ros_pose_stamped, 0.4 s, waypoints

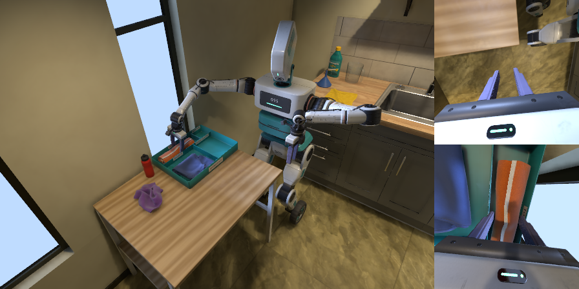R 552 -473 57, 0 -21 -98, 0 -98 21, 72. L 328 228 162, 9 -1 -100, -100 0 -9, 40. Base. Camera 1356 675 1132, -56 -55 -62, -65 75 -7
right_pose: {position: {x: 0.5519, y: -0.4728, z: 0.0570}, orientation: {x: 0.994, y: -0.002, z: -0.002, w: 0.106}}
right_gripper: {position: 0.0723}
left_pose: {position: {x: 0.3278, y: 0.2281, z: 0.1617}, orientation: {x: -0.706, y: 0.707, z: -0.034, w: 0.029}}
left_gripper: {position: 0.0402}
base: {forward: 0.0000, left: 0.0000, turn_left: 0.000}

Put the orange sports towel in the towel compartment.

right_pose: {position: {x: 0.5524, y: -0.4687, z: 0.0858}, orientation: {x: 0.994, y: -0.002, z: -0.001, w: 0.106}}
right_gripper: {position: 0.0897}
left_pose: {position: {x: 0.3276, y: 0.2284, z: 0.1618}, orientation: {x: -0.706, y: 0.707, z: -0.034, w: 0.029}}
base: {forward: 0.0000, left: -0.0001, turn_left: 0.000}
